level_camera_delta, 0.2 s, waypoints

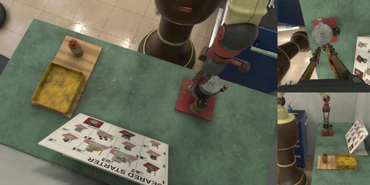R 241 688 265, 0 100 0, -41 0 -91, 22. Base. Camera 1741, 1 96 28, 100 -1 0

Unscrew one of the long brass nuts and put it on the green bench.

R501500500500547500478 B500500500
